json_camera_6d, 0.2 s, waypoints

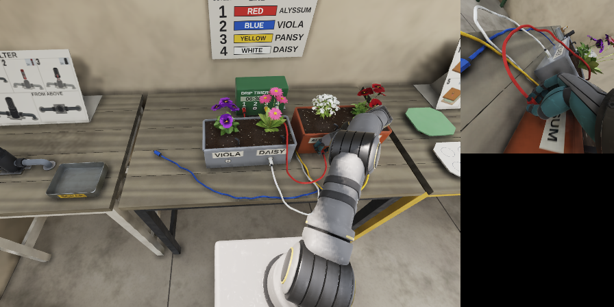R 354 -11 841, -1 46 89, -100 4 -3, 9, tips 13 27 104, 21 49 105, 5 49 105. Base. Head -3 53. Camera 1557, 0 -60 -80
{"arm": {"position": [0.354, -0.011, 0.841], "rotation": [0.049, 0.888, -0.457, -0.999, 0.037, -0.034], "gripper": 0.009, "thumb": [0.013, 0.027, 0.104], "index": [0.021, 0.049, 0.105], "middle": [0.005, 0.049, 0.105]}, "base": [0.000, 0.000, 0.000], "head": [-0.050, 0.932]}

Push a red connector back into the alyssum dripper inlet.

{"arm": {"position": [0.355, -0.011, 0.841], "rotation": [0.048, 0.888, -0.458, -0.999, 0.037, -0.034], "gripper": 0.000, "thumb": [0.015, 0.051, 0.094], "index": [0.018, 0.036, 0.100], "middle": [0.004, 0.036, 0.099]}, "base": [0.000, 0.000, 0.000], "head": [-0.050, 0.931]}
